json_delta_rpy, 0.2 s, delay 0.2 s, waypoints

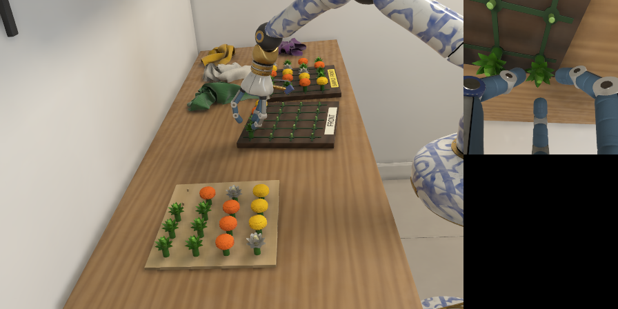R 617 -305 76, 30 1 -95, 41 90 14, 39, tips 0 -28 146, 24 14 146, -24 13 146. Base. Camera 469 1045 663, 14 -88 -45, -99 -10 -11

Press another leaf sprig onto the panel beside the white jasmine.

{"arm": {"position": {"x": 20.6, "y": 77.1, "z": 22.5}, "rotation": {"roll": 0.0, "pitch": 0.5, "yaw": 0.1}, "grip": 0.29, "thumb": {"thumb_x": 0.0, "thumb_y": -0.6, "thumb_z": 0.4}, "index": {"index_x": 1.6, "index_y": 0.7, "index_z": 0.9}, "middle": {"middle_x": -1.6, "middle_y": 1.3, "middle_z": 0.5}}, "base": {"forward": 0.1, "left": 0.2, "turn_left": 0.0}}
